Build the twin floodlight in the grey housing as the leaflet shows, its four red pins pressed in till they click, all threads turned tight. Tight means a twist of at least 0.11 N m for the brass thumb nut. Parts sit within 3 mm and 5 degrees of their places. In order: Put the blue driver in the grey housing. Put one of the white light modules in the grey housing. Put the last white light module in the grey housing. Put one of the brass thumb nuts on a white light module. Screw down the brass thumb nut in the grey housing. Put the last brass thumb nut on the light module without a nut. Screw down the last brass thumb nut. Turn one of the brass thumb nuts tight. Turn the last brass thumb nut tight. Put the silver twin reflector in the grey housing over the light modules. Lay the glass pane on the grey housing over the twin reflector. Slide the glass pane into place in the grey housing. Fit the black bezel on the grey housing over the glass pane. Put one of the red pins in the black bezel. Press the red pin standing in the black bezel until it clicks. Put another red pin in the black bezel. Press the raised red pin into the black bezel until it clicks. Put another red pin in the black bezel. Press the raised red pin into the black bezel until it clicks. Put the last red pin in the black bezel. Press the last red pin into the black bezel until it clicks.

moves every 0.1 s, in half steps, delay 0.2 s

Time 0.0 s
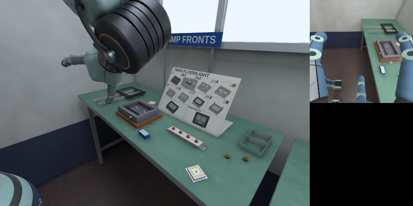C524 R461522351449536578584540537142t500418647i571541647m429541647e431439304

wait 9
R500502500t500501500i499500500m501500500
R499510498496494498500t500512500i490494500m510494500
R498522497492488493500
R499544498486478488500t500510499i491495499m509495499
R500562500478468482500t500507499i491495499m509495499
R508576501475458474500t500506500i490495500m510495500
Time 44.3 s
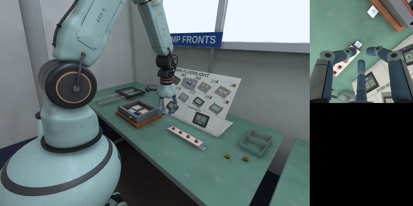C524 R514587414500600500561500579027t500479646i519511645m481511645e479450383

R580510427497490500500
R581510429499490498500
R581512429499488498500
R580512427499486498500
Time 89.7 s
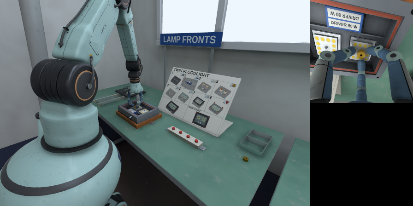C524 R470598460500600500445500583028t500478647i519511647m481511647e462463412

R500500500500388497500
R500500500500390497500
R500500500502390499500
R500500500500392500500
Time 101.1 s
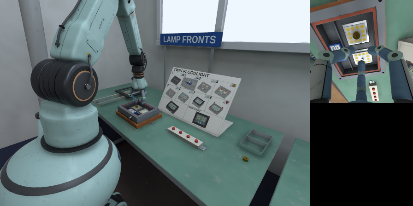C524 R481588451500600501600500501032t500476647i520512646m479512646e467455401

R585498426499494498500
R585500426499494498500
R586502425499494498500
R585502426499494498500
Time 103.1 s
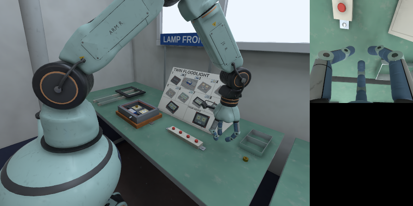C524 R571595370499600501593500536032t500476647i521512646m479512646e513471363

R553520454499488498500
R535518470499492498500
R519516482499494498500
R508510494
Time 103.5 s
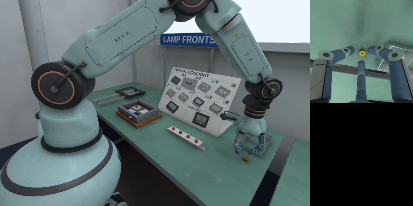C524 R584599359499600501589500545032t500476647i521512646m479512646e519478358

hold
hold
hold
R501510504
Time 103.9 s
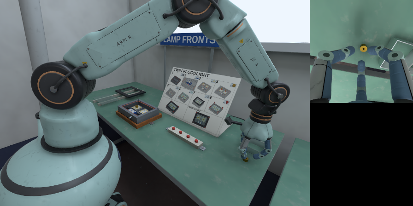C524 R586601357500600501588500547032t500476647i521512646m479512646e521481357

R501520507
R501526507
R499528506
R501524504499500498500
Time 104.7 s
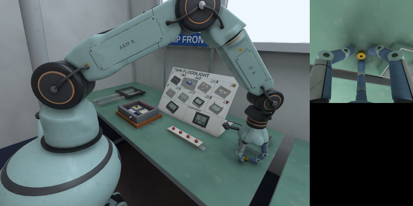C524 R587608358501600500588500547032t500476646i521512646m479512646e523485358

R500502500t500504500i496498500m504498500
hold
Rt500505500i496498500m504498500
Rt500505500i496497500m504498500
Rt500505500i496497500m504497500
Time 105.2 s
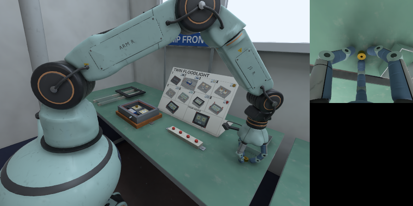C524 R586608358500600500588500547027t500478647i518511646m482511647e523485358

R501502502500500500500t500505500i496497500m504497500
Rt500506500i496498500m504497500
Rt500506500i496498500m505498500
Rt500506500i500501500m501500500
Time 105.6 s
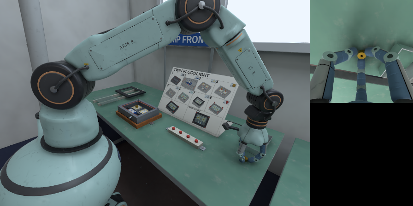C524 R586608358500600499588500547017t500483647i514508647m486508647e523485358

Rt500507496i492496495m508496495
Rt500512493i484491490m516491490
Rt500516490i478487485m522487485
R502502499i480488487m521488487
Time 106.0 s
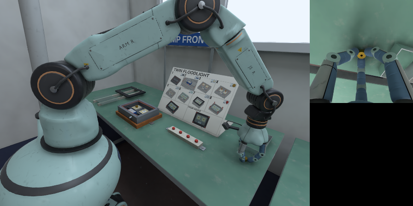C524 R586608358500600499588500547013t500486647i513508646m487507647e523485358

Rt500515492
Rm520489487
R500502500
hold
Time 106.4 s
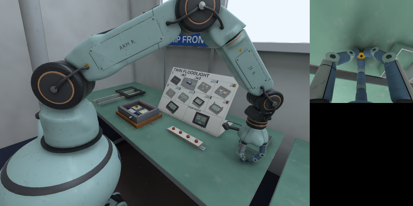C524 R586608358500600500588500547012t500487646i512507646m488507646e523485358

R500498500
R500492500
R497484502500496500500
R489476509500490500500
R473472524500478500500
R452468540500462500500
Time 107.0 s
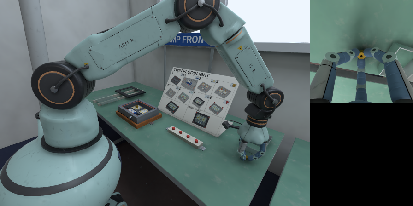C524 R585605359500600500587500550012t500486646i512507646m488507646e522483358

R435470553500450500500
R425472563498440501500
R419474568498432501500
R417476570500430503500
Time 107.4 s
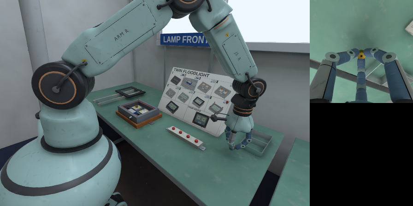C524 R573598370501600500564500577012t500486646i512507646m488507646e514472364

R416478571501430502500
R417480570500428500500
R415482569498426501500
R415484569500426503500
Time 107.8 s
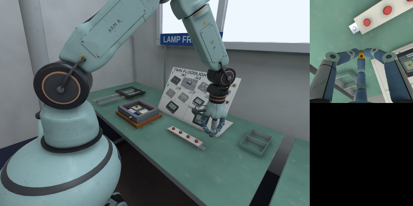C524 R555594385501600500515500599012t500486646i512507646m488507646e503462372

R417486570501426502500m521490486
R419488568501426502500
R416488571498422501500
R416488571500422500500
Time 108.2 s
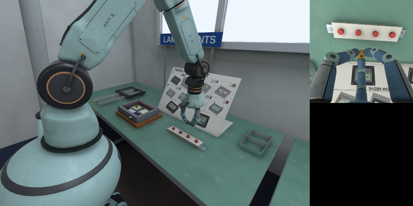C524 R537591401500600500460500592011t500486646i512507646m488507646e493456378

R416490571501422502500
R415492569500420503500i480490487m520489487
R417494570500420500500
R416496571501420502500
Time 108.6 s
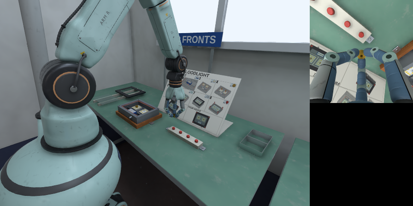C524 R521589414501600499419501559011t500486646i512507646m489507646e485453383

R416498571501420502500
R417500570501418502500
R416502568500420500500
R418506567500422500500
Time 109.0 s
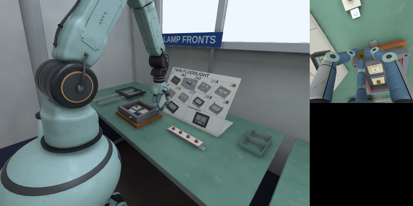C524 R500588432501600500400501493011t500486646i512507646m488507646e474452392

R429512558501432502500
R446522545500448503500
R468528527501468502500
R489528511
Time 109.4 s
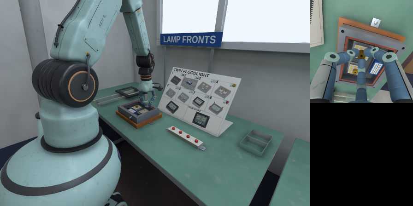C524 R485591444500600499416500446011t500486646i512507646m488507646e468455400

R498518501
R502508499
R502502499500500500500
R500500500
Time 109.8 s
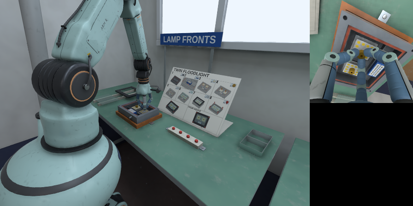C524 R483595446500600500419500441011t500486646i512507646m488507646e468458403

hold
R499500498
R496504498
R496506498
R499506498
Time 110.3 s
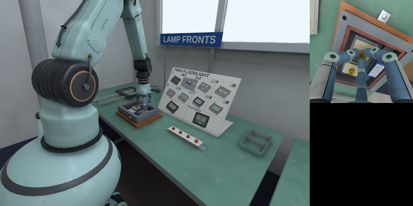C524 R483595446500600500419500441011t500486646i512507646m488507646e469458403

R499506498500492500500
R500506500500480500500
R500506500500470500500
R500506500500466500500
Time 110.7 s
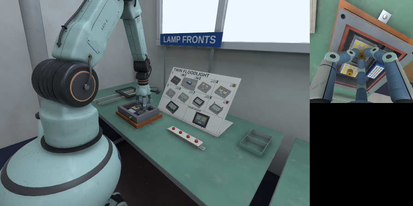C524 R483596445500600500422500437011t500486646i512507646m488507646e469458404

R499506498500464500500
R499506498500464500500
R502504499500472500500t500514493i479490487
R502502499500486500500
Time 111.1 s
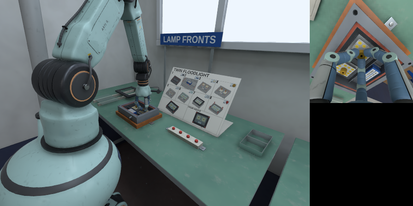C524 R483598445500600500444500417011t500486646i512507646m488507646e469459405

hold
hold
R500502500500546500500
R500502500500592500500
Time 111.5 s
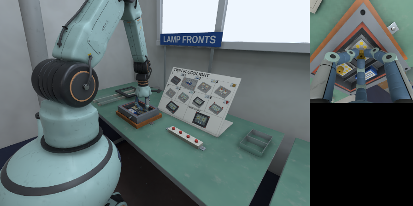C524 R483598445500600500449500414012t500486646i511508646m487506646e469459405

R500502500500612500500
R500502500501612502500
R502502499501614502500i481489488m521490487
R502502499500612503500
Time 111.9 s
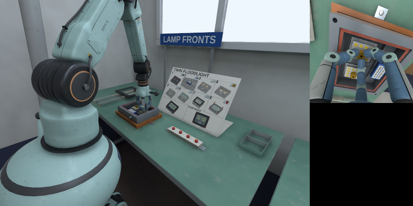C524 R483598445500600500404500471011t500486646i511508646m488507646e469459405

R500502500498612501500
R500502500498612501500
R500502500500612500500
R502502499500612500500
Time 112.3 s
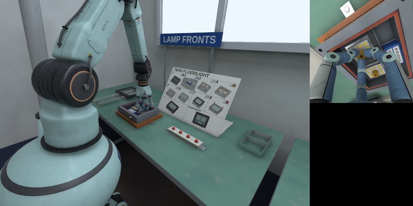C524 R483598445500600500414500551012t500486646i512507646m488507646e469459405

R502502499501612502500
R500502500501612502500
R500502500500614503500
R500502500500614503500
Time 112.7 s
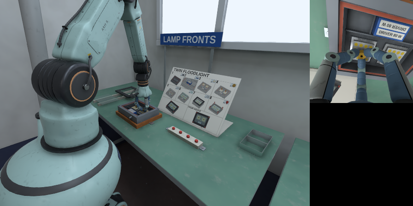C524 R483598445500600500478500598012t500487646i512507646m488508646e469459405

R502502499500612500500
R502502499500612500500
R500502500500612500500
R500502500501612502500
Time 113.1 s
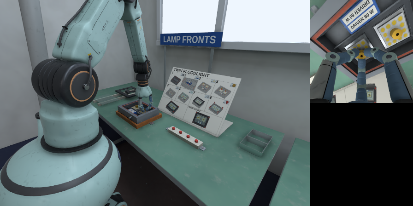C524 R483598445500600500558500582012t500487646i512507646m489508646e469459405

R502502499501612502500
R502502499500614503500
R500502500498612501500
R500502500500610500500i479491487m519488487
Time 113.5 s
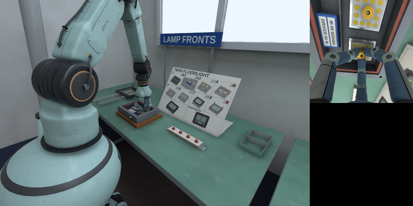C524 R483598445500600500597500523012t500486646i513507646m489507646e469459405

R502504499500612500500
R502502499501614502500
R502502499501612502500
R502504499500612500500
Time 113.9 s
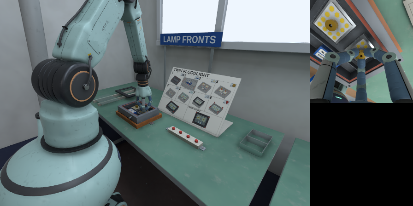C524 R483598445500600500576500436011t500486646i512507646m488507646e469459405

R500502500498610501500
R500502500498604501500
R502504499500566500500
R500502500500524500500
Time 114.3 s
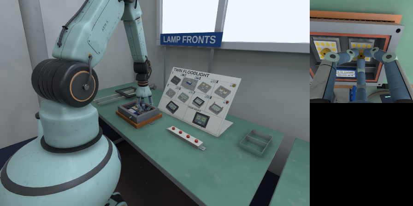C524 R483598445500600500506500400012t500486646i511507646m488506646e469459405

hold
Rt501515492i480490488m520490488
Rt500511494i485492491m516493491
Rt500504498i495497497m506497497
Rt500499500i501500500m499500500
Rt500497500i502502500m497501500
Rt500495500i504503500m496502500
Rt500493500i506504500m495504500
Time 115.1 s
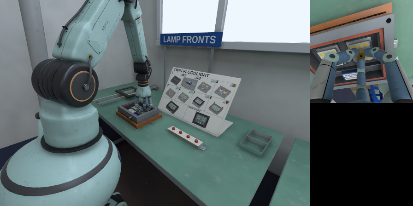C524 R483598445500600500496500400015t500484647i513508646m486507646e469459405

Rt500495500
Rt500498500i503501501
R500500500500492500500
R501498502500454500500i502501501
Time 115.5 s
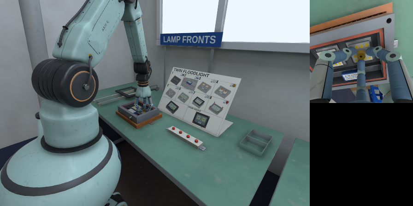C524 R483598445500600500496500400026t500478647i517510645m482510646e469460405

R501498502500414500500i502501501
R501498502502394499500i501500500
R498498501502390499500
R500500500499390498500
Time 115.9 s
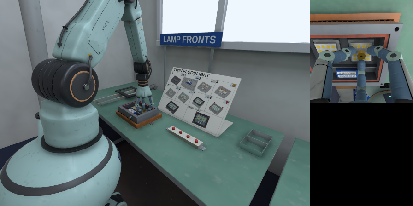C524 R483598446500600500529500404028t500478647i519511647m481511646e469460405

R500500500499390498500
R500500500500390500500
R500500500500390500500
R500500500500390500500
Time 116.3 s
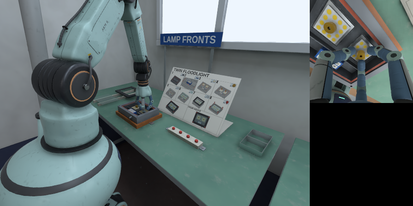C524 R483598446500600500590500457028t500478647i519511646m481511646e469459405

R500500500500390500500
R500500500499390498500
R500500500500388497500
R500500500500388500500
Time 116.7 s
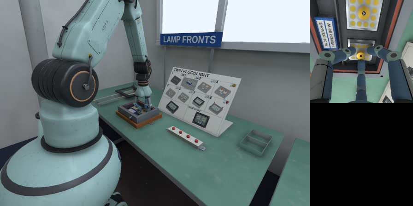C524 R483598446500600500593500537028t500478647i519511646m481511646e469459405

R500500500500390500500
R500502500500390500500
R500500500499388498500
R500500500499390498500
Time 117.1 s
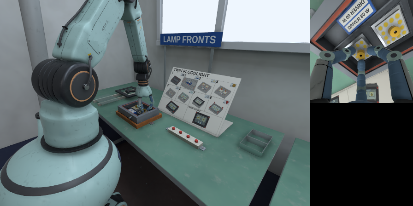C524 R483598446500600500526500597028t500478647i519511646m481511646e469459405

R500500500500390500500
R500500500500390500500
R500500500502388499500
R500500500502388499500
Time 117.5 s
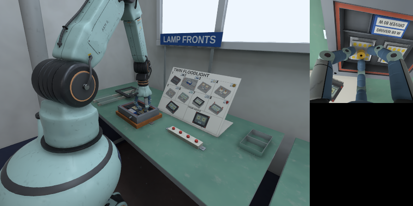C524 R483598446500600500447500585028t500478647i519511646m481511646e469459405

R500500500499390498500
R500500500499392498500
R500500500500390500500
R500500500502390499500
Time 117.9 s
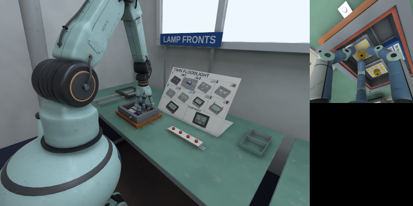C524 R483598446500600500402500517028t500478647i519511646m481511646e469459405

R500500500502388499500
R500500500499390498500
R500500500499398498500
R500506500500434500500
